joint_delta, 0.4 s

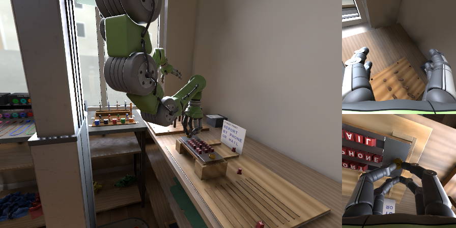R joints -36 2 32 77 125 141 55, 426 59 106, 0 1 -100, -28 96 1, 9, tips 18 -13 144, 18 12 144, -18 5 145, -18 -4 145. L joints 42 7 28 107 145 109 -106, 498 572 352, 59 52 -62, 78 -57 26, 126, tips 18 74 147, 18 -74 147, -18 -74 147, -18 74 147. Torso joints 769. Base. Camera 26 -619 425, 36 89 -27, 93 -36 5

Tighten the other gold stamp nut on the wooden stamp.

R503501487511500499566491t500527484i500459471m500460467r500541466 L499501500499499500501500 B500500500
